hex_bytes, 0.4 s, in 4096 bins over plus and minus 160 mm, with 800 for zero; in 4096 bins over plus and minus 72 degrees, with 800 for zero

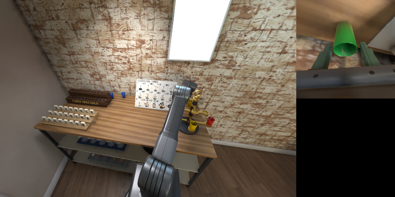R 380 644 893, -12 91 40, -96 0 -28, 58. Base. Head 9 36. Camera 1487, 0 58 81, 100 0 0

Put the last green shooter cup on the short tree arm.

82280184A800800800798800800800800800
